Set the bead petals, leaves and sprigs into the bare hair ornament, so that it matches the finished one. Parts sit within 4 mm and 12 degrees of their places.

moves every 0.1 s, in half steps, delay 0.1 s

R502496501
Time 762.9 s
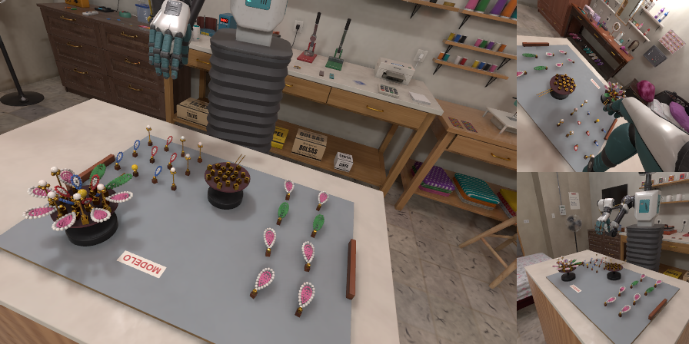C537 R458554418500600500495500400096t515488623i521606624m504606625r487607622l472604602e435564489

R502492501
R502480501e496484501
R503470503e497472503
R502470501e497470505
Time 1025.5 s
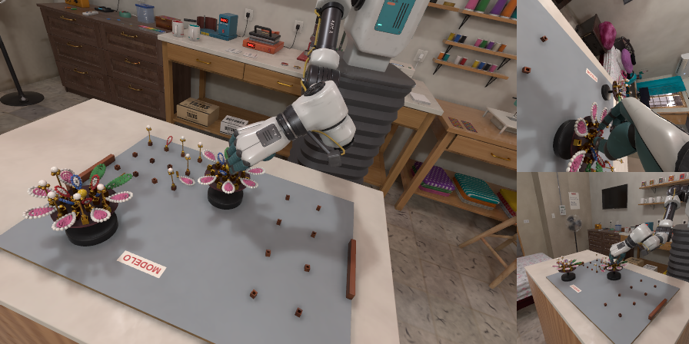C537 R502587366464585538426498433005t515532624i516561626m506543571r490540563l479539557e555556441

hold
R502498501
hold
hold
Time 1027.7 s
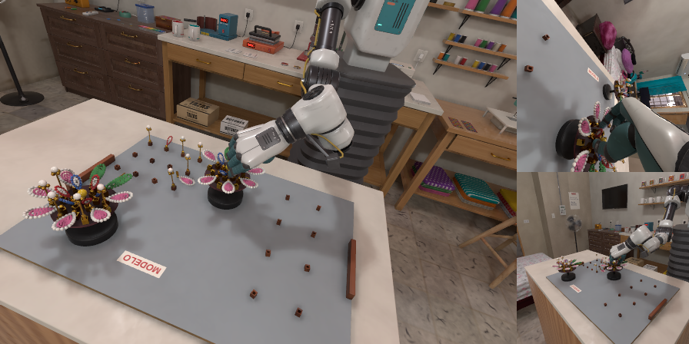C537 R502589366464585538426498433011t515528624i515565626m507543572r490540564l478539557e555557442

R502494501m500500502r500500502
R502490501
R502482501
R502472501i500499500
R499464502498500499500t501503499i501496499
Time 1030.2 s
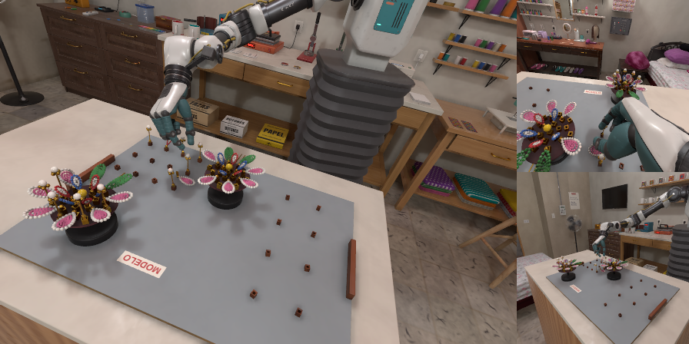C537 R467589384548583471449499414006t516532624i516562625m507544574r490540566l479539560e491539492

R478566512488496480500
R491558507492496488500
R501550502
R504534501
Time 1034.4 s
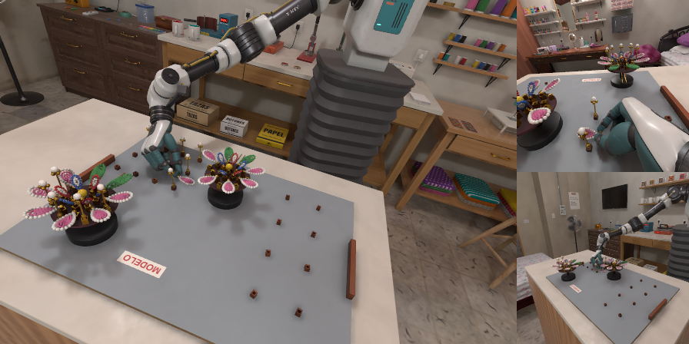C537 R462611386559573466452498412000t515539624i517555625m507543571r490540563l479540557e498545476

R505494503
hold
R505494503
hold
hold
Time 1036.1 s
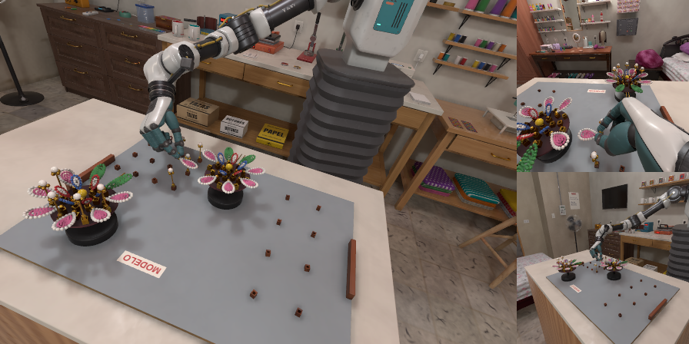C537 R465592382555579472457498410000t515539624i517555625m507543571r490540563l479540557e493541484

R540434441510482530500
R540434441510482530500
R541438445508480531500
R542444449508480531500
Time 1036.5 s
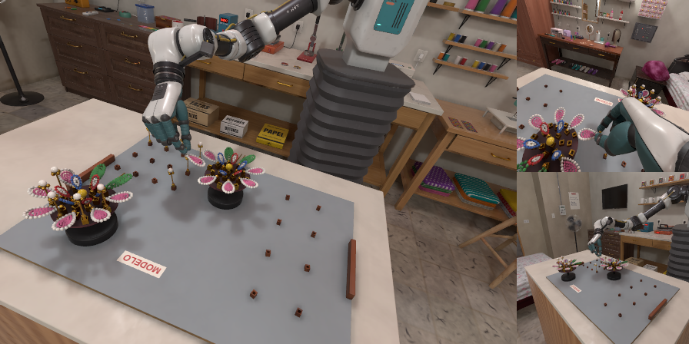C537 R473578369538591486471498404000t515539624i517555625m507543571r490540563l479540557e500544468

R543454451507480533500
R542472455505482534500
R543486459505482532500
R541494462505482532500
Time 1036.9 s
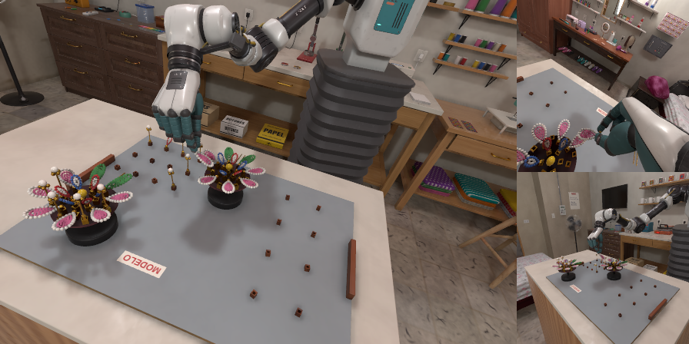C537 R480572359517598495485497401000t515539624i517555625m507543571r490540563l479540557e511545453

R542496464503480532500
R543498467501480533500
R544496471499482534500
R545496473499482534500
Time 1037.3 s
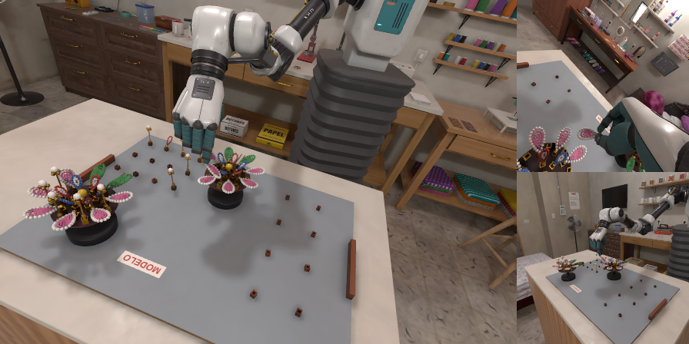C537 R488571351495600497499497400000t515539624i517555625m507543571r490540563l479540557e522547445

R543496476498480532500
R544498478496480532500
R545500482494482533500
R544508486494482533500
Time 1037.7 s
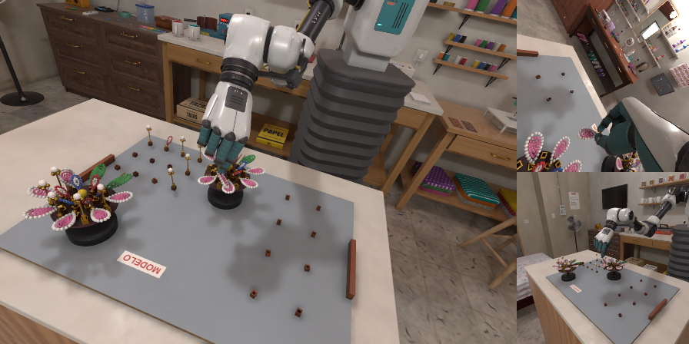C537 R496571345472596493514497401000t515539624i517555625m507543571r490540563l479540557e533551442

R544518488493480533500
R543538490492480531500
R542554493490482532500
R543564497490482530500
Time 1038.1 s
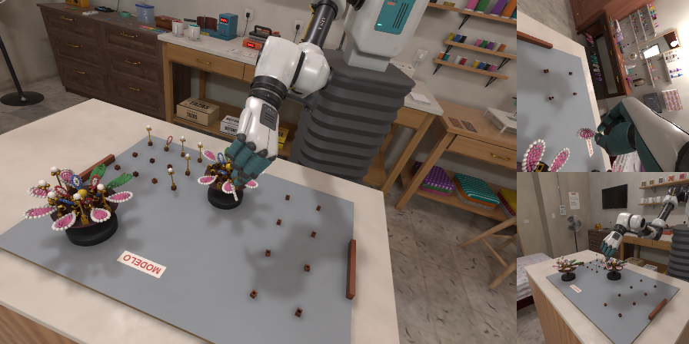C537 R503576342455588485527497404000t515539624i517555625m507543571r490540563l479540557e541556444

R543568499490482530500
R542566501488482530500
R540568503487482528500
R532556504487484522500
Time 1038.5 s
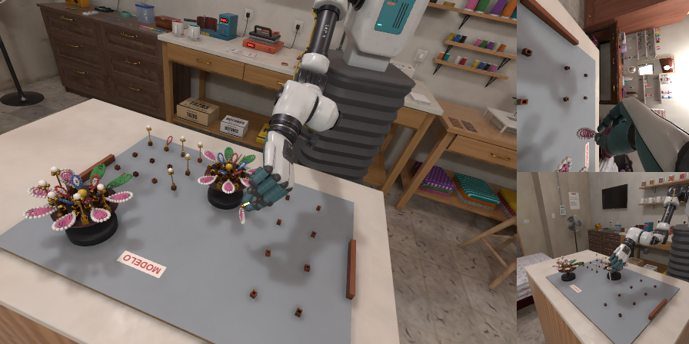C537 R511591341438572470541497409000t515539624i517555625m507543571r490540563l479540557e552565453

R524542504490488517500
R516526504
R507512502
R502502501498500501500
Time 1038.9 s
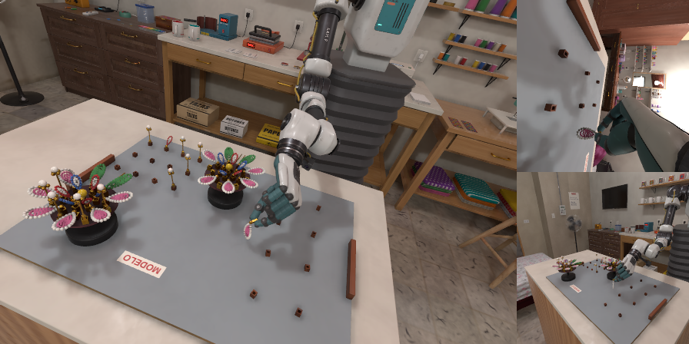C537 R515599341434564462547497412000t515539624i517555625m507543571r490540563l479540557e555567456

hold
hold
hold
hold
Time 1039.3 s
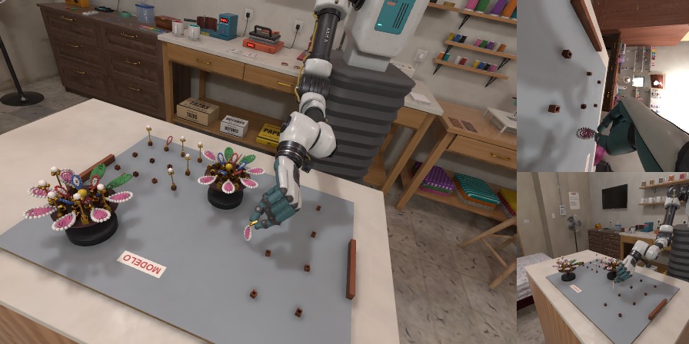C537 R515600341433564461548496412000t515539624i517555625m507543571r490540563l479540557e555567456

hold
R501496502
hold
R500496500
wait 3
R503502503
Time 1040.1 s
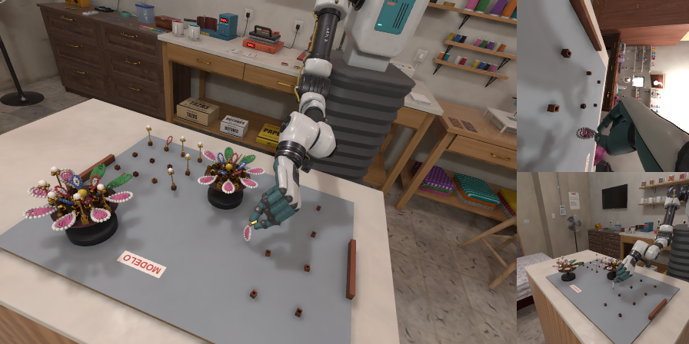C537 R515600341433564461548496412000t515539624i517555625m507543571r490540563l479540557e555567456

R503506503
R508508506505500495500
R515502508507500488500
R519502509508500483500
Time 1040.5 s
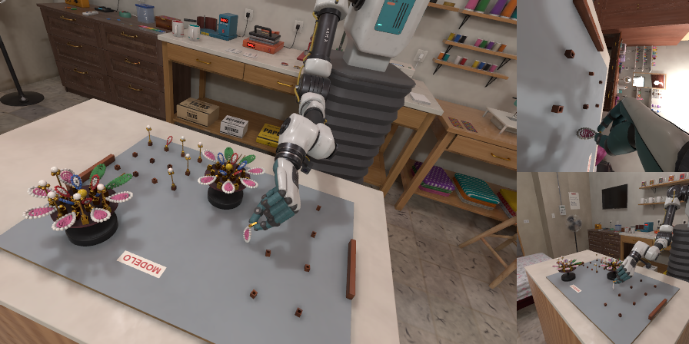C537 R516602342435566463547497412000t515539624i517555625m507543571r490540563l479540557e555567456

R520506511508500483500
R519506509508500485500
R517506510508500485500
R517506508508500483500
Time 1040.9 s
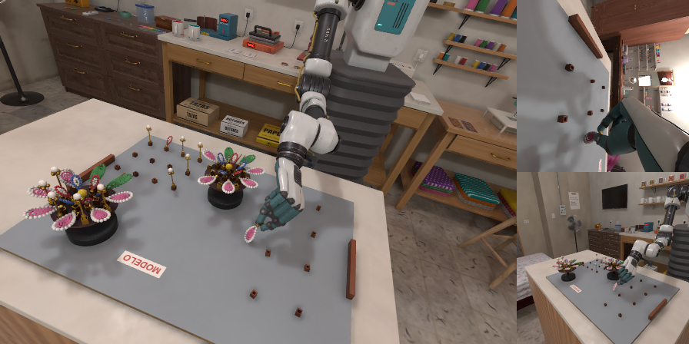C537 R520604343443575467547497412000t515539624i517555625m507543571r490540563l479540557e555567456

R515508508508500483500
R512512507508500483500
R510512508508500485500
R510514508508500485500
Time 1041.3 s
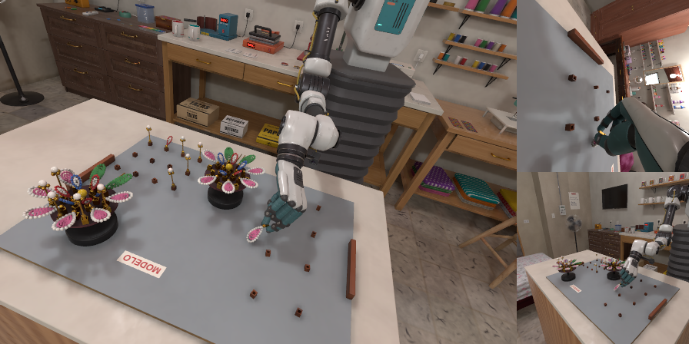C537 R523606345452582471547496412000t515539624i517555625m507543571r490540563l479540557e554567455

R510514506508500483500
R507514504508500483500
R507512502508500485500
R505506503
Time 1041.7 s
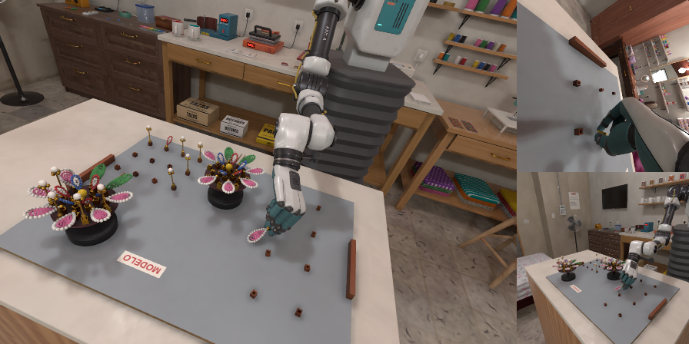C537 R525611346463590476546496411000t515539624i517555625m507543571r490540563l479540557e551565453

R503500503
R503498503499500498500
hold
R501496502
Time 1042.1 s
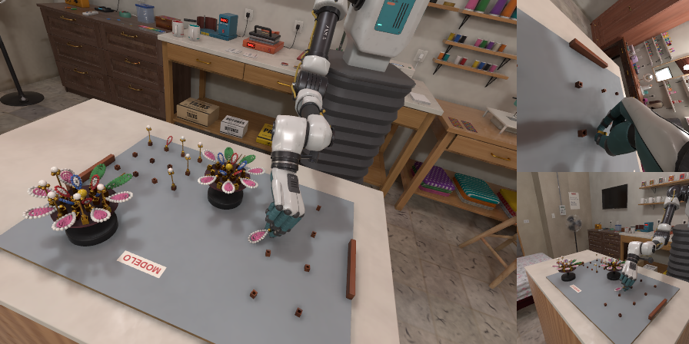C537 R525612346466591478546496411000t515539624i517555625m507543571r490540563l479540557e551565453

hold
Rt501502500i500498500
Rt500501500i500499500
Rt500499500i500501500
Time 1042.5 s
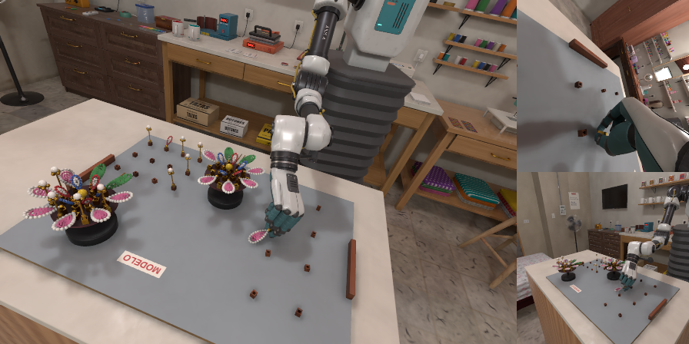C537 R525612346466591478546496411000t515539624i517555626m507543571r490540563l479540557e551565453

Rt500497500i500503500
Rt500495500i500505500
Rt500494500i499506500m500500502r500500501l500500501
Rt500495500r500500502l500500502
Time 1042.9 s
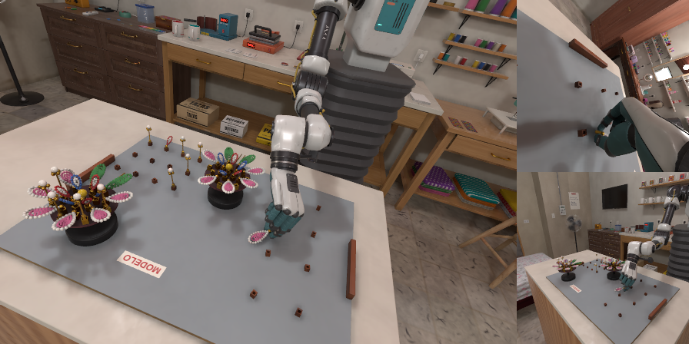C537 R525612346466591478546496411001t515535624i517559625m507543571r490540563l479540557e551565453

Rm500500502
Rm500500502r500500502
Rl500499501
hold
R502492501
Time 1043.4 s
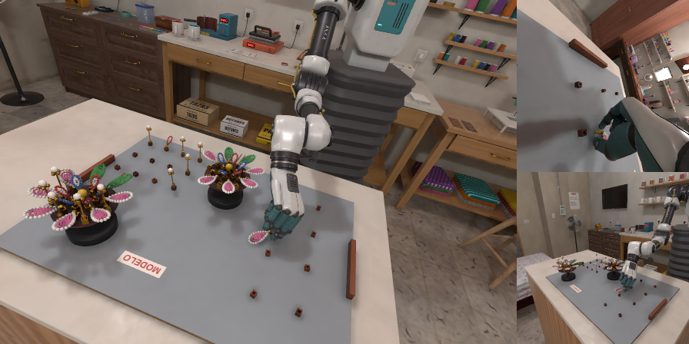C537 R525612346466591478546496411007t515531624i516562625m507543574r490540566l479539559e551565453

R502486501
R502480501
R502476501
R501476502
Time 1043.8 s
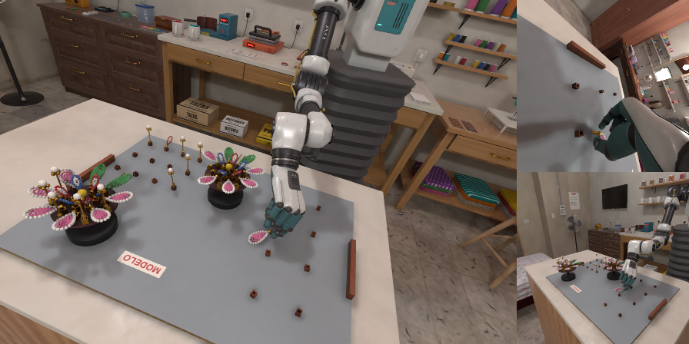C537 R525609346466591478546496411007t515531624i516562625m507543574r490540566l479539559e551565453

R501478502
R502484501
hold
hold
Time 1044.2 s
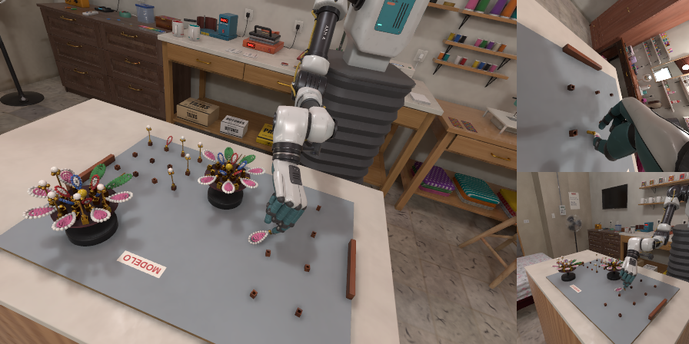C537 R525606346466591478546496411007t515531624i516562625m507543574r490540566l479539559e550565453

hold
R502496501502498499500
R500494500503498497500
R498488499508500492500
R497484497514500484500
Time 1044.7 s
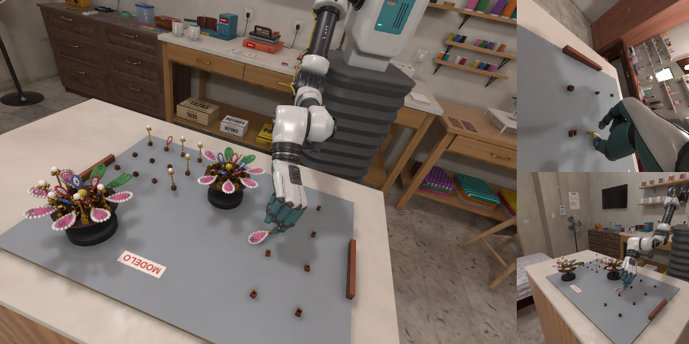C537 R525606346468593480546497411007t515531624i516562625m507543574r490540566l479539559e549564451

R496482495521500478500
R494484493524500475500
R495494495524502473500
R495502495522502475500
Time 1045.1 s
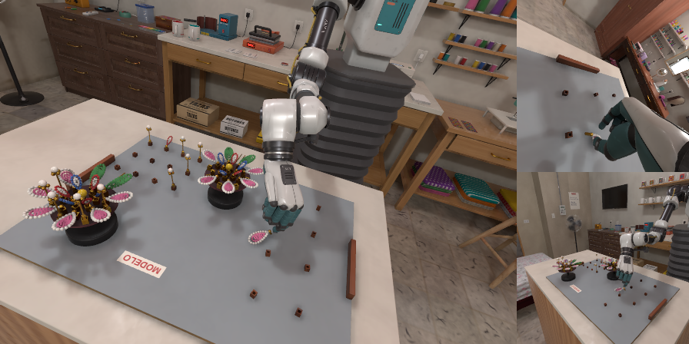C537 R524604345485599496546503411007t515531624i516562625m507543574r490540566l479539559e544555442

R497508497518500481500
R498506499511500487500
R501506504
hold
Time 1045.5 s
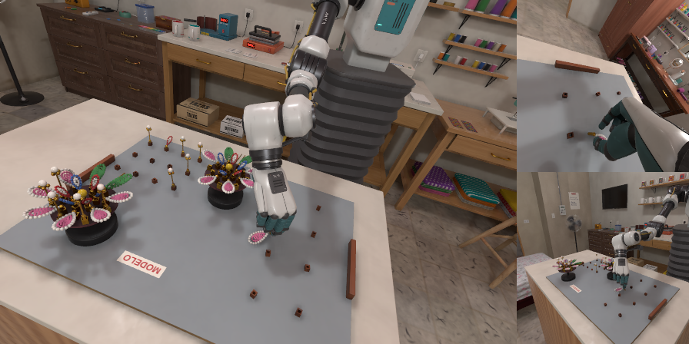C537 R523606344496600505546506412007t515531624i516562625m507543574r490540566l479539559e541548436

R503498503500500500500
hold
hold
hold
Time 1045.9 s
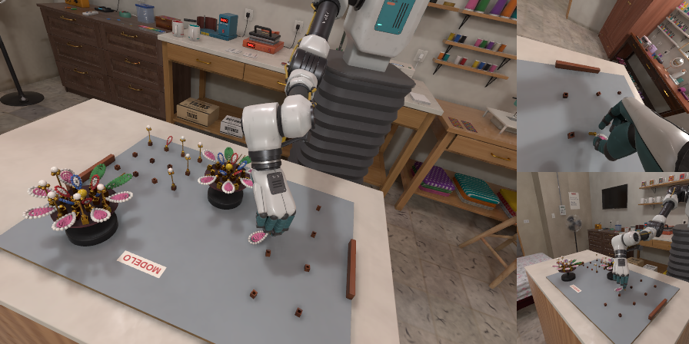C537 R524607344496600505546506412007t515531624i516562625m507543574r490540566l479539559e541547436

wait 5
R503498503
R503502503
R505504503
R505506503
R503506503500502500500
